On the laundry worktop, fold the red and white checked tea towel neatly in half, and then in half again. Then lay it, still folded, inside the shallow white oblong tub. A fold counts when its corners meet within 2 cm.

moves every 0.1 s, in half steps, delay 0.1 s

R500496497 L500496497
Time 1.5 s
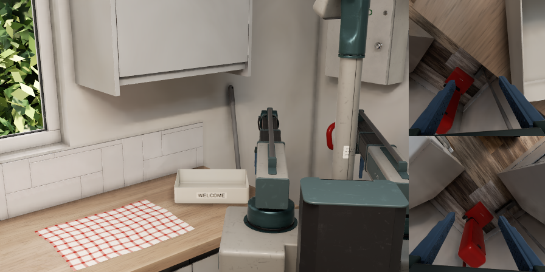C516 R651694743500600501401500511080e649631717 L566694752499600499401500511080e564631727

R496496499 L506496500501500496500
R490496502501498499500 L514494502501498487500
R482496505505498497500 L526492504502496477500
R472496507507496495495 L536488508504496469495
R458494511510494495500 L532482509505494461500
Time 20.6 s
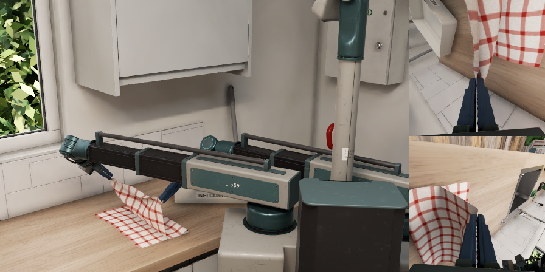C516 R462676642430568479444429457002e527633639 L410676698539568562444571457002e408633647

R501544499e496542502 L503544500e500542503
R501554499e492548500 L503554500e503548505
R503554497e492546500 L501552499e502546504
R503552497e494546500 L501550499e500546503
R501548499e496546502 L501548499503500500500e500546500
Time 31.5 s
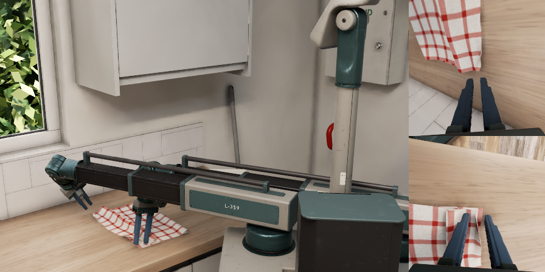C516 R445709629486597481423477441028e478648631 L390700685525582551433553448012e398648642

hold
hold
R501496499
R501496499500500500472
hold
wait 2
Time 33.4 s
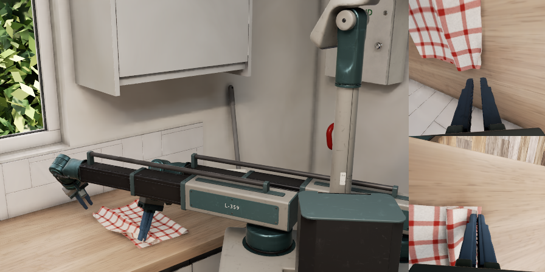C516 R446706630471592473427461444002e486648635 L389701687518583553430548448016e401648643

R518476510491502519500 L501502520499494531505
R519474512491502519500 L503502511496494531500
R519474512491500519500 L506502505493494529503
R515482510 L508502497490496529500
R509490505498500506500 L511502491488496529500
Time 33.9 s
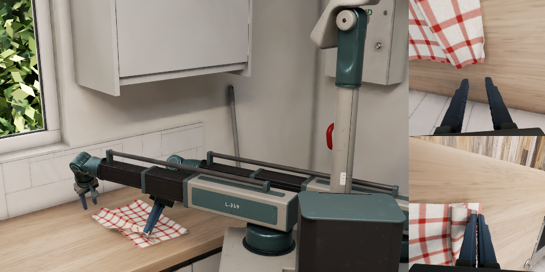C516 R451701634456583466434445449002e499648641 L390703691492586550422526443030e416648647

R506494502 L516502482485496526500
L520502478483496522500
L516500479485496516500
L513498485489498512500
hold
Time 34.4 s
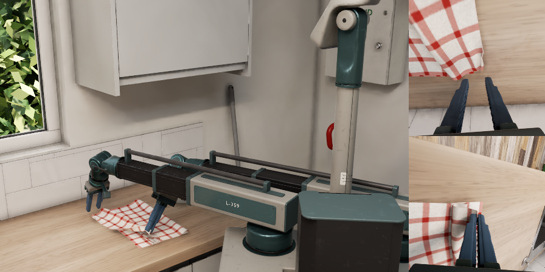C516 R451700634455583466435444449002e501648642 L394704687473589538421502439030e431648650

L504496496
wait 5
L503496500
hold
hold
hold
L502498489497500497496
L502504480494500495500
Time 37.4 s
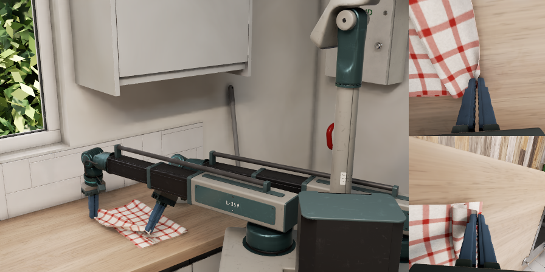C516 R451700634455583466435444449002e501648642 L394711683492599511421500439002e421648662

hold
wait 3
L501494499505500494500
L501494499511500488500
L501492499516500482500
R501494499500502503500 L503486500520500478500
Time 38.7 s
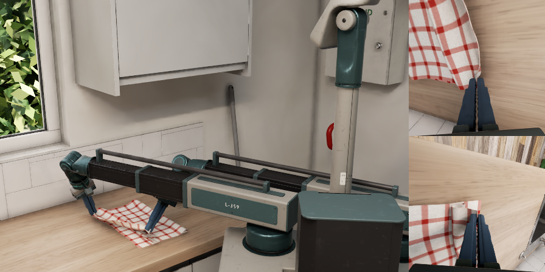C516 R451699634450581469436442450002e504648640 L395706684519592535427537443002e407648651

R504482501504508514500 L519458517526498477500
R506478500502508515500 L524454524524496476500
R507472501500510518500 L530448527525496474500
R512464508498512523500 L539444535527496476500
R516460509497512524500 L545444537526496477500
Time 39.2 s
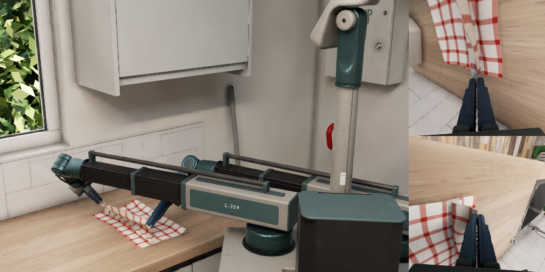C516 R452695635437573474441433455002e512648637 L400696690535575556439564453002e402648645

R515464508496508520500 L539456532517496483500
R512474505497506513500 L525470520511498488500
R506484502499502507500 L513482509
R503492500 L504490501503500497500
hold
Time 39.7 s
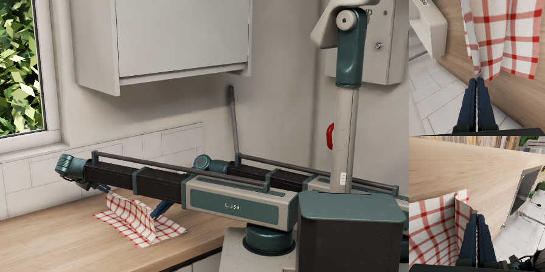C516 R455689637427564477448425460002e522648637 L407689696542564564448575460002e404648645

L501494499
hold
hold
R503496497
hold
R503494497 L503494500
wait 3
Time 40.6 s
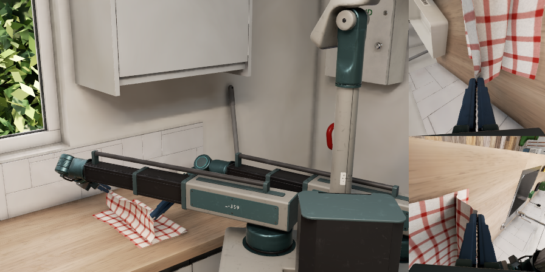C516 R455689637427564476448425460002e522648637 L407689697542564565448575460002e404648645

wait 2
R503494500499500501500 L503492500
R513484506495500506500 L513484509504500496500
R526474515492500512500 L528472520509500490500
R544462529488500516500 L547460534512500484500
R558454541486500519500 L564450546516500479500
R567454549486500519500 L573452554514500481500
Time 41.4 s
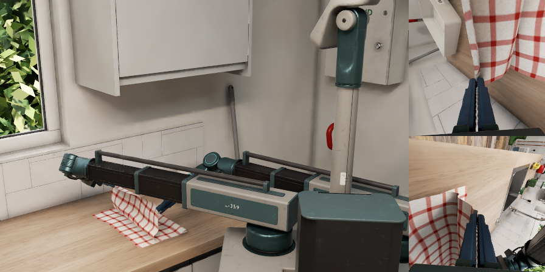C516 R461683642422556473454418465002e529648641 L414684702547555569455582465002e407648647

R572458551487500518500 L575456554513500485500
R572464551490500515500 L575462554512500487500
R574470552492500512500 L574466552511500488500
R573474554494500510500 L574472552508500491500
R573480554493500507500 L574478552507500493500
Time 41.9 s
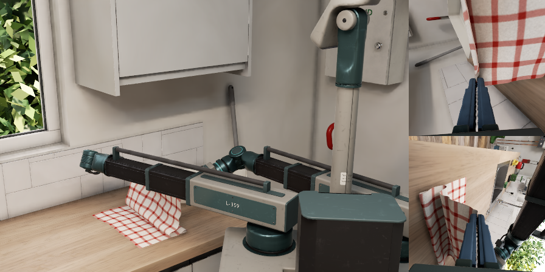C516 R480675656415542468466410474002e548648655 L433675717553542574466590474002e420648656

R575484554496500504500 L575482554
R575488554497500503500 L575484554504500496500
R577490555497500503500 L578486554
R575490554 L575490554503500497500
R569492548 L569492548
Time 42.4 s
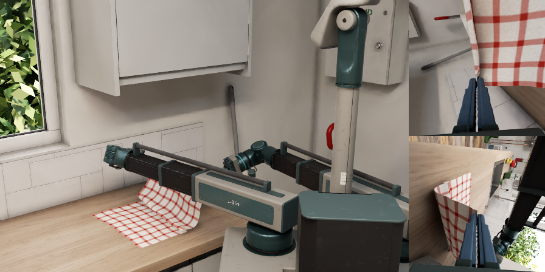C516 R500672671413537467469408477002e565648669 L453672732555537575469592477002e436648667

R559494542 L560492540
R541496529500498500500 L543494527
R526496515 L526494515
R512496505 L513494506
R506496500
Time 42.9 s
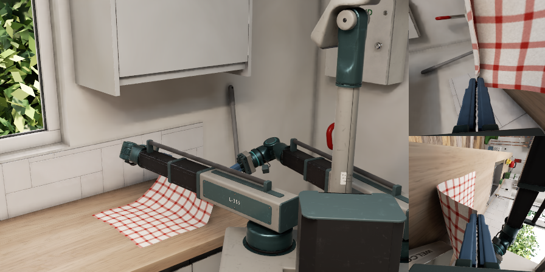C516 R511672680414537466470408477002e576648678 L464672741555537575470592477002e448648675

hold
hold
hold
hold
hold
L501496496
hold
hold
L501494499
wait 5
R492504491503500497500 L492502491497500503500
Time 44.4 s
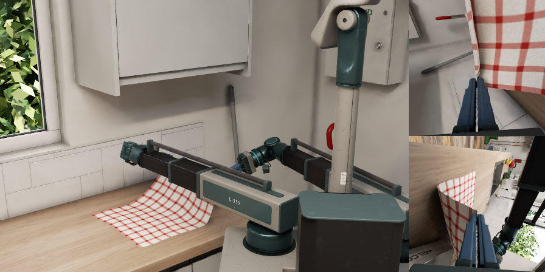C516 R511672680414537466470408477002e576648678 L464672741555537575470592477002e448648676

R481512483505500494500 L481512483495500506500
R460526467511500488500 L460526467491500513500
R445536454515502484500 L445536454488500516500
R434540444514502481500 L432538444487500518500
R432536444513500482500 L432536444487500518500
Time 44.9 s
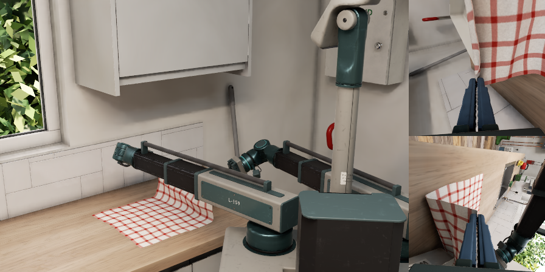C516 R500679671418549470460414469002e564648668 L453679732550549571460586469002e441648670

R430532446512500484500 L430534443488500516500
R432528444512500487500 L429528445490500515500
R430522443511500488500 L429522445491500513500
R429520442509500490500 L426520442492500512500
R430520443508500488500 L430520443491500510500
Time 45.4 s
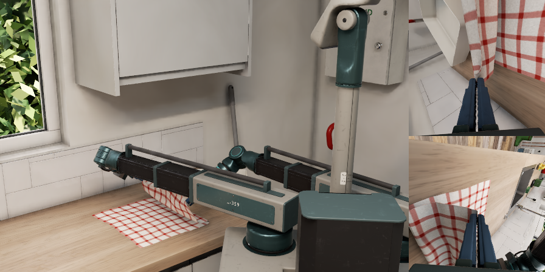C516 R482686658425561475450422461002e549648656 L436686719544560567450578462002e430648663

R432522444508500488500 L432522444489500512500
R438522450511500488500 L436522448491498513500
R448520456511500488500 L445520456491500513500
R464514468508500491500 L463514470494500510500
R479508481 L479508481495500506500
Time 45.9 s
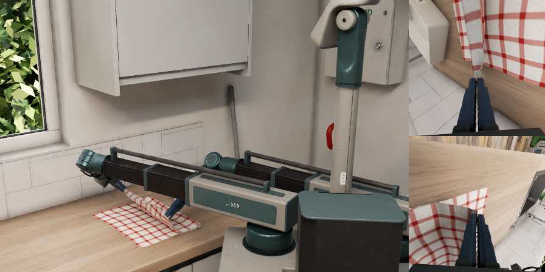C516 R466693645432570480442432455002e530648642 L419692706537570561443569456002e418648654

R491502492501500499500 L492502491
hold
R501496499
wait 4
L503494500
hold
L503496500
hold
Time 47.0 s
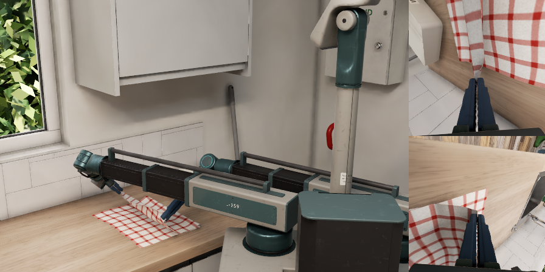C516 R464693644433571481441433455002e526648640 L417694704536571560442568455002e417648653

hold
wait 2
R501500499 L501498499
R501510499e497512497 L501508499e500512500
R503524497e497526497 L501522499e500526500
R503534497e499536499 L501532499e500536500
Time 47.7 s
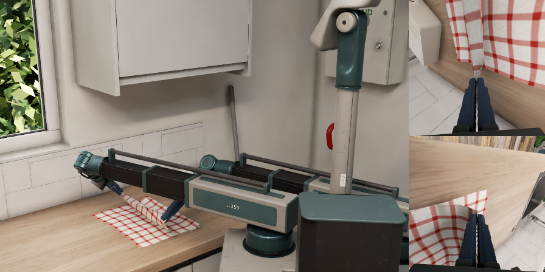C516 R464695644433572481441433455002e526649640 L417695705536571560442567455002e417649654

R501532499e497534500 L501530499e500534500
R501516499 L501516499
L501500499
hold
hold
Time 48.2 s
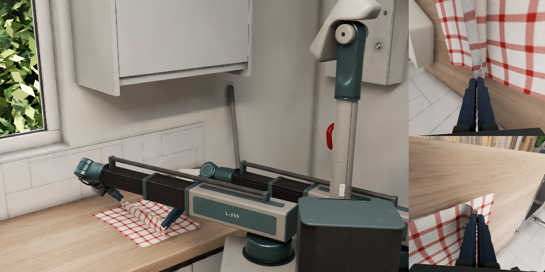C516 R464701643433571481442433455002e526656640 L417701705536571560442568455002e417656653

hold
R494498495501500499500 L494496492500500503500
R487500488503500497500 L482498484499500504500
R475504477504502496500 L464504471498498506500
R463506470505502494500 L451508462493498507500
R454510464508500491500 L442512454491500510500
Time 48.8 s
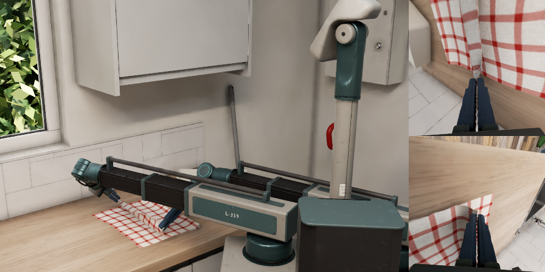C516 R461702641434573482440434454002e523656637 L413702701534573560440566454002e414656651

R455512463508500491500 L441514455491502513500
R461510468508500491500 L448514459492500512500
R467510474507500493500 L455514463491500510500
R476506479505500494500 L469510475492500509500
R485502487504500496522 L481504486495500506510
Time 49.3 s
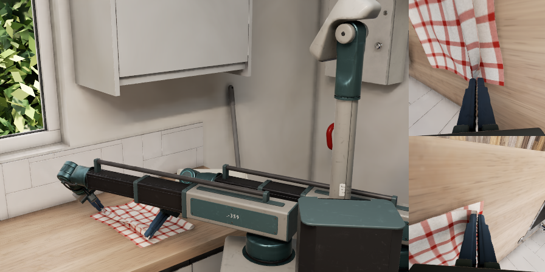C516 R450705633439578487436442450002e510656628 L399706690527580554435557450002e405656645

R495500493 L492498491
L498496496
hold
hold
hold
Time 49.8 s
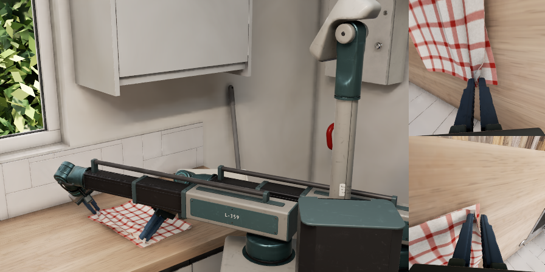C516 R447706631441580489434444449024e507656626 L396707688526582552433554448012e403656645

R501496499 L501496499
R495492493499500501500 L494496495
R488490487499502504500 L487496491
R486494482 L481496486
R485498481501500499500 L479496487499502501500
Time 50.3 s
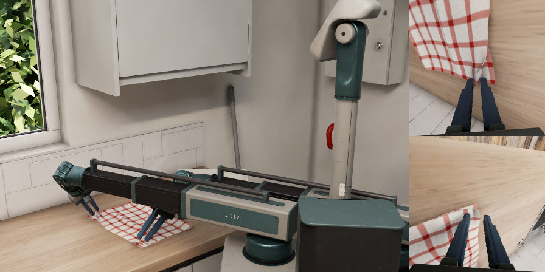C516 R446705630440579488435443450024e507656625 L394707688525582552433553448012e402656644

R483502483501498496500 L481496488
R483504483501498496500 L481496488
R483502483501498496500 L485496487
R482500481 L487494488
R482498484 L490494491
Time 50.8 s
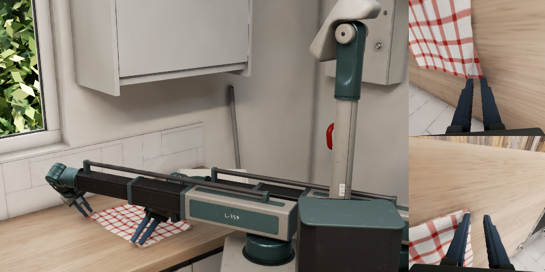C516 R442707625442581489434445449024e501656622 L389708684525582551432553449012e397656642

R485496487 L491494492
R492496491500500500500 L497494495
R498496496
hold
hold
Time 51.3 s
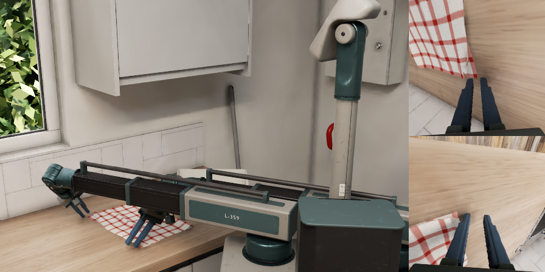C516 R438707623443581488434446449024e498656619 L387708683525582551433553449012e395656641

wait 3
R501486499e497490500 L501484499e499490501
R501472499e497476500 L501470499e499476501
R503462500e497466500 L501460499e499466501
R503466500e497470500 L501464499e499470501
R501480499e497484500 L501478499e499484501
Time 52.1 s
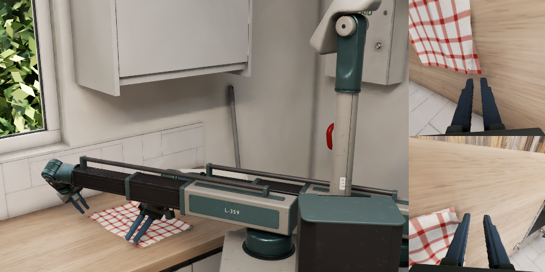C516 R438702623443581488434446449024e498651620 L387703683525582551432553448012e395651641

R501492499
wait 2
L503494500
hold
R504496504503494500500
R508494509506486502503
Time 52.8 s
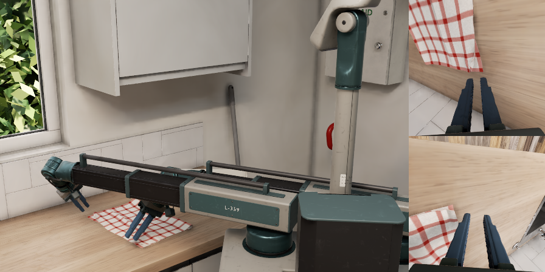C516 R438701623443581488434446449024e498649620 L387701683525582551433553449012e395649641

R514494518510478504500
R518494522512470505504
R521492524513466506500 L501494499499500499500
R521492524515466508500 L503496500
R524494524516466506500 L504496501500498503500
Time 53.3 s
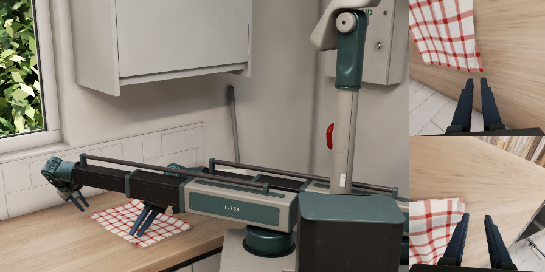C516 R441700627443580483449449431028e500649626 L387701683526582551433553448012e395649641

R526496525514466505503 L509494505505494510500
R528496525514466505500 L513494506507492517500
R530496524513466506500 L516494506507490522500
R530496524513468506500 L517496507504490525500
R533498526514466505503 L522496511502490528500
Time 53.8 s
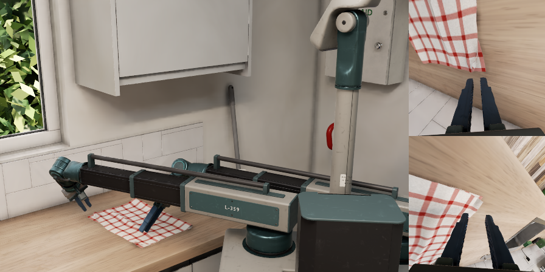C516 R448700634444580476476457413031e505649636 L389702684515582555430548447012e404649639

R534498525514466505500 L525498514499492531500
R536498526514468505500 L529498515496494531500
R538500526516466506500 L529500515493496529500
R540502527514466505500 L528502514490498526500
R540502527514466505500 L528504514487500523500
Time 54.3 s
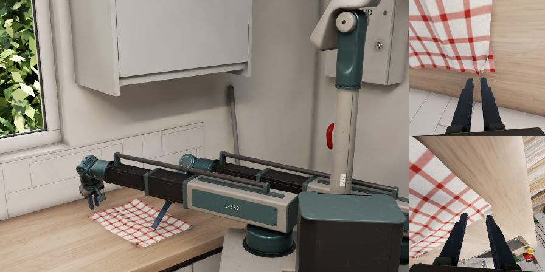C516 R457700642448581471506469405034e510649645 L395702688489584553424527441012e425649642

R541504529514466505503 L526504513484500521500
R544504526516466503500 L522504511484500515500
R544504529516466503500 L519504509485500511500
R546504530514466502500 L516506506485500505500
R547504531514466502500 L513506503486500501500
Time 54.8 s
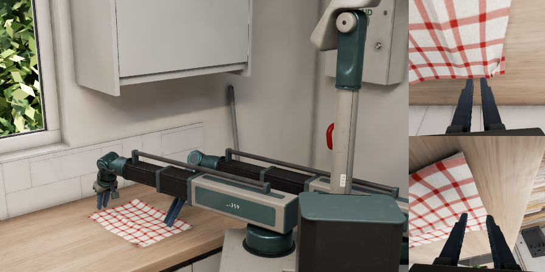C516 R467702649455583467536483408034e516649654 L401705692475587542421506439012e438649651

R548504530513468503500 L509506502486500498500
R548504530514468505500 L507506501487500497500
R550504531516466503500 L504504501491500498500
R548504530514466502500 L503500500494500498500
R532502521509478502500 L500504497491500492500
